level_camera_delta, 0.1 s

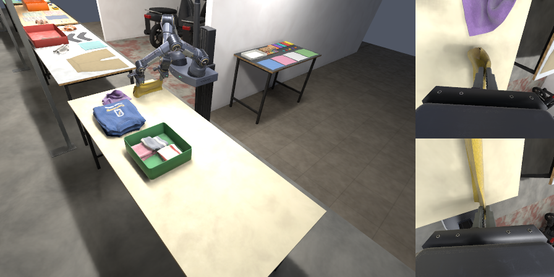R -346 926 1884, -29 89 36, -56 -46 69, 5. L -519 924 1744, -29 89 36, -56 -46 69, 6. Base. Camera 1045, 5 64 76, 100 -8 0

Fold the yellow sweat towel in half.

R510509487503500502499 L511509487503500502499 B500500500
